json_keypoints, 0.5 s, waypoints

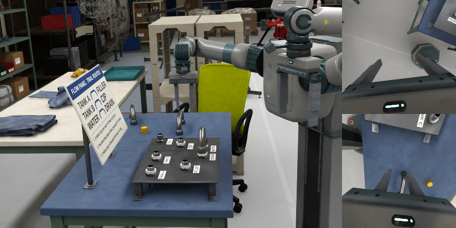R 390 -367 157, -2 -4 -100, 90 -44 0, 52. L 422 529 350, 0 0 -100, 0 -100 0, 128. Base. Camera 1170 1549 725, -33 -90 -28, -93 36 -5
{"right": {"points": [392.5, -361.6, 277.0, 357.3, -351.0, 157.3, 421.8, -382.8, 157.1]}, "left": {"points": [421.8, 529.8, 470.1, 421.7, 455.5, 350.3, 421.6, 603.5, 349.9]}, "base": [0.0, 0.0, 0.000]}

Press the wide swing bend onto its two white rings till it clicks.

{"right": {"points": [357.9, -517.6, 236.9, 325.2, -501.8, 117.0, 389.8, -533.3, 116.8]}, "left": {"points": [421.8, 529.1, 470.3, 421.8, 455.0, 350.4, 421.7, 603.0, 350.2]}}
